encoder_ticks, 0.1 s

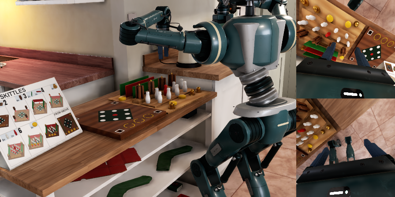R joints 119 41 -93 109 -64 98 -111, 389 -150 1049, 0 0 -100, 0 -100 0, 110. L joints 110 63 -89 123 -72 101 -81, 356 248 994, 1 0 -100, -60 80 0, 61. Torso joints 308. Base. Camera -1104 1080 1295, 85 -43 -30, -46 -89 -4
3406,2518,991,3283,1324,3168,782,110,3299,2767,1041,3445,1228,3197,1121,61,308,0,0,2048

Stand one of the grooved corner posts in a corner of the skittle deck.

3407,2518,992,3282,1324,3169,781,110,3309,2851,995,3425,1190,3196,1215,54,308,0,0,2048
